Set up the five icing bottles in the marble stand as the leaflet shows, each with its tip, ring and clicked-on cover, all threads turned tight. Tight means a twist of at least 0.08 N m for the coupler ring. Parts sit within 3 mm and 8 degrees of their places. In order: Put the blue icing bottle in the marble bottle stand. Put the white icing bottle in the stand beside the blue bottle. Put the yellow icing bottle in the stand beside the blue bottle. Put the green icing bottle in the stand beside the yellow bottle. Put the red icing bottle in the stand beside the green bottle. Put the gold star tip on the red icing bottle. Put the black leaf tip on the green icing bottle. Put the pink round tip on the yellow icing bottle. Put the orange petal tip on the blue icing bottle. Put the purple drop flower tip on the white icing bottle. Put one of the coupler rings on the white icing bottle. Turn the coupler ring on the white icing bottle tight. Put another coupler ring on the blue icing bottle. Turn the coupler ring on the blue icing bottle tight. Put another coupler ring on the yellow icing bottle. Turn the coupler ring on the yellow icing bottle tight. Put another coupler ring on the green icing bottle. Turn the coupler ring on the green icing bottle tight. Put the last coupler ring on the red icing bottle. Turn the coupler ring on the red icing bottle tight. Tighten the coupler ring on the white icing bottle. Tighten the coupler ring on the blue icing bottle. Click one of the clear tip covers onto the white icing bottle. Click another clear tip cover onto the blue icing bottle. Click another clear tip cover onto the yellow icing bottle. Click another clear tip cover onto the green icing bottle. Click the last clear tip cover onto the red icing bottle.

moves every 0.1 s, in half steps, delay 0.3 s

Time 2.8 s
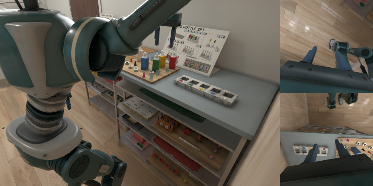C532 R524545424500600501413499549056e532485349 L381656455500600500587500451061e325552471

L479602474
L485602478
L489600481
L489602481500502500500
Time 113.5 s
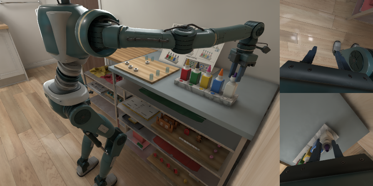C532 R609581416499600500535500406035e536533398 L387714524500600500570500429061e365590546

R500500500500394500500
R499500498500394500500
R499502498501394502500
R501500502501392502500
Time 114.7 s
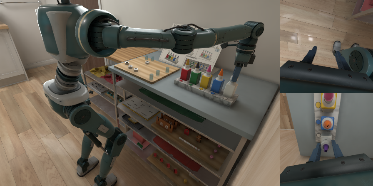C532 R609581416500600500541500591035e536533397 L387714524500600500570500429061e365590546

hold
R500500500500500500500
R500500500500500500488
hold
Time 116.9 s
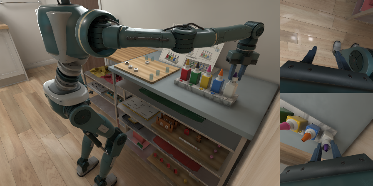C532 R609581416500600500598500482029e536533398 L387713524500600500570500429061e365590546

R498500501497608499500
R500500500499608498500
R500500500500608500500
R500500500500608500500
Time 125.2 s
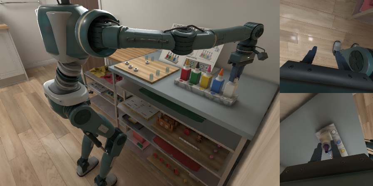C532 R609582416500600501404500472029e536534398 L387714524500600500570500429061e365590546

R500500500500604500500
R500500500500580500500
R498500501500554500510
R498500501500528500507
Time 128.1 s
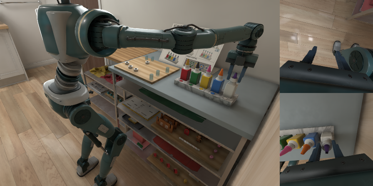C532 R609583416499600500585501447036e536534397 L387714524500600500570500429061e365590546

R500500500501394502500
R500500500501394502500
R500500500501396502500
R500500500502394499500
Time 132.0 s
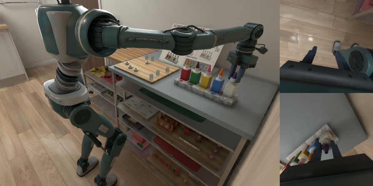C532 R609583416500600500521500402030e536534397 L387713524500600500570500429061e365590546

R498500501499606498500
R498502501499604498500
R500502500500604500500
R500502500498606501500
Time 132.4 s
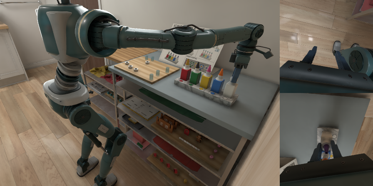C532 R609583416499600500443500418030e536534398 L387713524500600500570500429061e365590546

R500502500498606501500
R498502501500604500500
R498502501500606500500
R500502500500600500500
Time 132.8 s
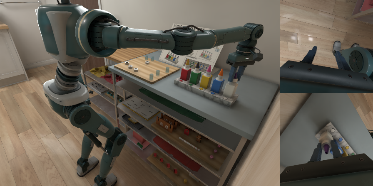C532 R609583416500600500401500484030e536534397 L387714524500600500570500429061e365590546

R500500500500580500500
R500500500500556500510
R498500501500530500506
hold
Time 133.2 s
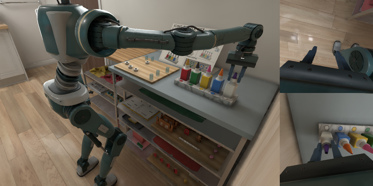C532 R609583416500600500419500558031e536535397 L387714524500600500570500429061e365590546

hold
hold
hold
R502484499
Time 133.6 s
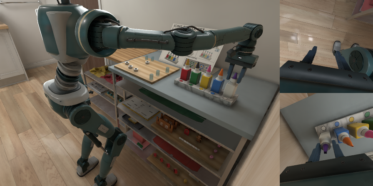C532 R609583416500600500437500577037e536535397 L387713524500600500570500429061e365590546

R500464500
R497448504500494500500
R491442504500488500500
R470454516500478500500
R447474527500470500500
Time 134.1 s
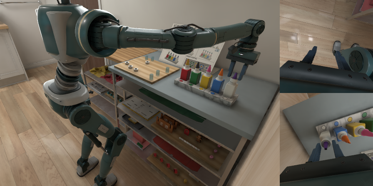C532 R608576416500600500435500576037e536532398 L387713524500600500570500429061e365590546

R431494532501464502500
R428506536501464502500e479504446
R428512536501464502500
R427514537501462502503
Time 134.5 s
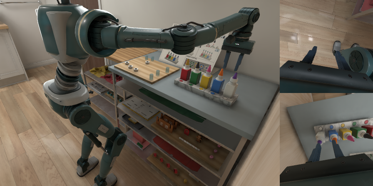C532 R600569420500600500423500563037e535531391 L387713524500600500570500429061e365590546

R427514537501462502500
R428514536501462502500
R428516536501462502500
R427516538501462502500
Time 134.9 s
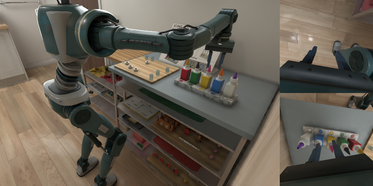C532 R582572429500600500407500536040e529533378 L387713524500600500570500429061e365590546

R430514539501462502500
R429514538501462502500
R430514539501462502500
R433514540501462502500
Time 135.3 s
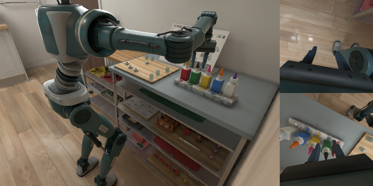C532 R569575436500600500401500511040e528534375 L387713524500600500570500429061e365590546

R431516541501464502500
R434514542501464502503
R436514543501462502500
R434514544501462502500e515500526
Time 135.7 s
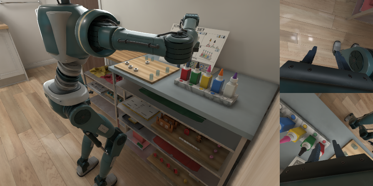C532 R553578445500600500402500482040e527534375 L387714524500600500570500429061e365590546

R435514546500464500500e517498532
R436514548500464500500
R439514549501462502500
R437514549501462502500
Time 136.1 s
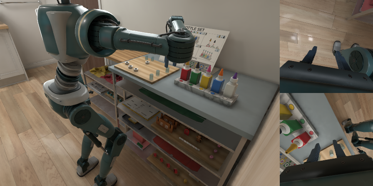C532 R539581454500600500411500455043e530535379 L387713524500600500570500429061e365590546

R440514550503464501500
R441514552502464499500
R441514554500462500500
R441514554501462502500
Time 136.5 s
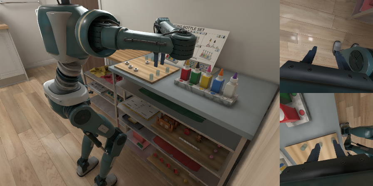C532 R525585465500600500427500431043e534536390 L387713524500600500570500429061e365590546

R444514555501462502500
R444514555500462500500e505506577
R442514556500464500500e501500581
R444512555502464499500e497506574
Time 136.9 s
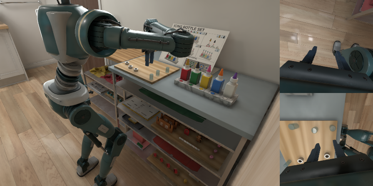C532 R512588477499600500450500413043e537539405 L387714524500600500570500429061e365590546

R449514551503466501500
R454516544501468502500
R468516530500478500500
R483514517500488500500
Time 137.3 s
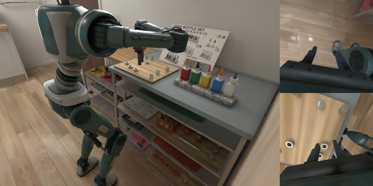C532 R499591489500600500477500403043e537540422 L387714524500600500570500429061e365590546

R494508505
R498504501
hold
hold
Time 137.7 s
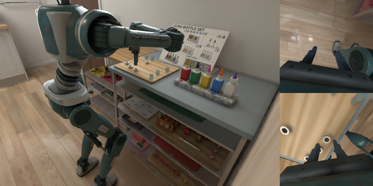C532 R493594495499600500491500400043e535543433 L387713524500600500570500429061e365590546

hold
R499512498
R498528496
R501540497
R501546497
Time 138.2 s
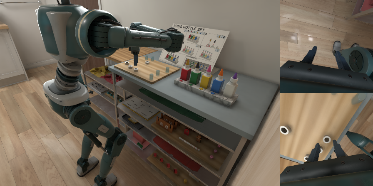C532 R493594495499600500491500400043e535543433 L387713524500600500570500429061e365590546

R500540500
R500526500
hold
R500502500
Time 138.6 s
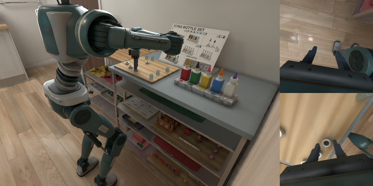C532 R493602495499600500491500400043e535547432 L387713524500600500570500429061e365590546

R500500500502500499480
hold
hold
hold
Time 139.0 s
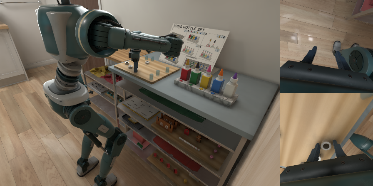C532 R493606495499600500491500400043e535549432 L387713524500600500570500429061e365590546

hold
hold
hold
hold
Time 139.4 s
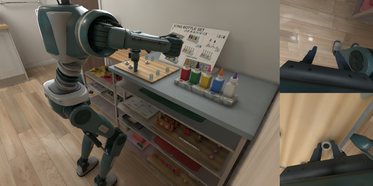C532 R493606495500600501491501400030e535549431 L387714524500600500570500429061e365590546

R500486500
R504470498500498500504
R519464484500488500500
R536466468498480501500
R555468452498472501500
R567472440500466500500
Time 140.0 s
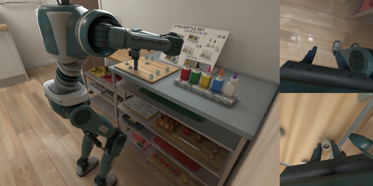C532 R494602494500600501493501400030e535547431 L387714524500600500570500429061e365590546

R575472434500464500500
R575474434500466500500e498472402
R574474432500466500500
R575474434499464498500
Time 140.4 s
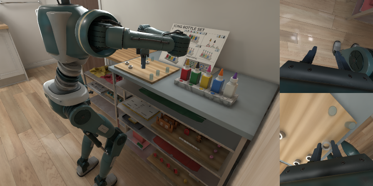C532 R509594481499600501519501402030e538541411 L387713524500600500570500429061e365590546

R578474435499462498500
R579474437498462501500
R579474438498464501500
R580474440499464498500
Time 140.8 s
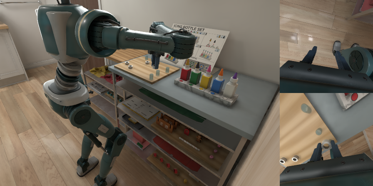C532 R524589468500600501541501409030e536537395 L387714524500600500570500429061e365590546

R583472441499464498500
R585472445500464500500
R586474449500464500500
R587474450499464498500
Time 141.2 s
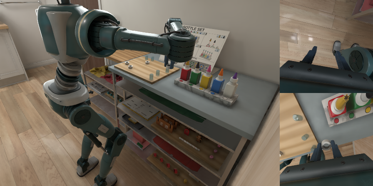C532 R541583454499600500565501424030e531535381 L387714524500600500570500429061e365590546

R589472454499462498500
R590474456500462500500
R591474459500464500500
R593474463499464498500e514488525 Le500500500
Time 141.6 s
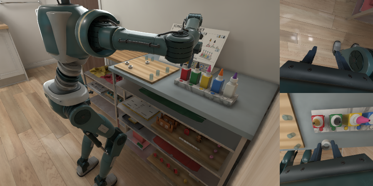C532 R561577443499600500583501444030e528534376 L387713524500600500570500429061e365590546

R593476463499464498500
R591476464499464498500
R580486469499470498500
R564496477499476498500
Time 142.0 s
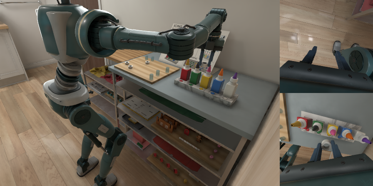C532 R581571433499600501595501469030e530533379 L387713524500600500570500429061e365590546

R540508486499484498500
R519514493499490498500
R508512498
hold
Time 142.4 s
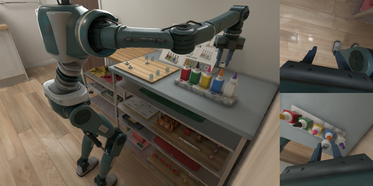C532 R597568427499600501599502489030e534531389 L387714524500600500570500429061e365590546

hold
hold
hold
R499514503
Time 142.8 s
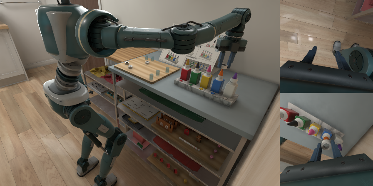C532 R598570426499600500600501492030e534531390 L387714524500600500570500429061e365590546

R500530504
R499538503
R500536500
R500528500
R500520500
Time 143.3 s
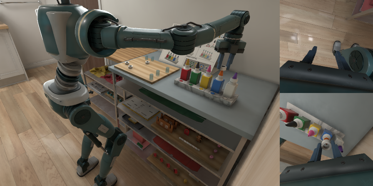C532 R598574427499600500600501492030e534532390 L387714524500600500570500429061e365590546

R500512500
R499508498500506500500
R499508498500542500500
R499506498500582500500
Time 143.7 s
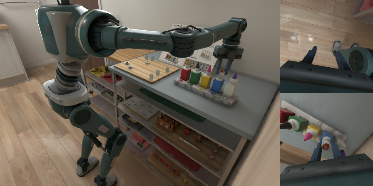C532 R598579427499600500600501492031e534534389 L387713524500600500570500429061e365590546

R500502500500598500500
R500504500498602501500
R500504500498602501500
R500504500497604499500
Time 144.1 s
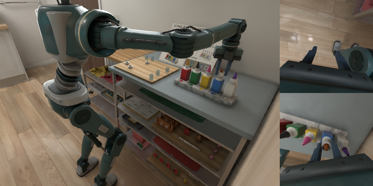C532 R598580427500600501588501453030e534535389 L387714524500600500570500429061e365590546

R500504500499602498500e501498497
R500504500500602500500
R501502502500602500500
R499502503500602500500
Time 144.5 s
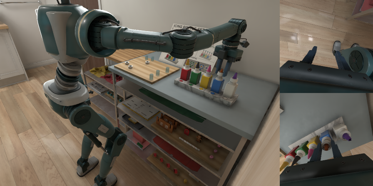C532 R598580427500600500529500404031e534535389 L387714524500600500570500429061e365590546

R499502503500602500500
R501502502500602500500
R501502502500602500500
R501502502500602500500e501494497
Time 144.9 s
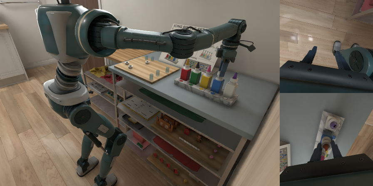C532 R598581427500600500463500407030e534535389 L387714524500600500570500429061e365590546

R500502500500600500500
R500502500500600500500
R500502500500600500500
R501502502500598500500
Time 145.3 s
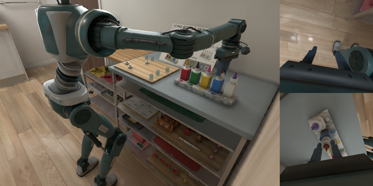C532 R598581427500600500408500460030e534535389 L387714524500600500570500429061e365590546

R501502502500576500500
R500502500498552501510
R500502500500526500505
R500502500500508500500
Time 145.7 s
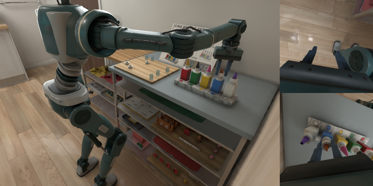C532 R598581427500600501406500534030e534535389 L387713524500600500570500429061e365590546

hold
hold
hold
R500500500500454500500
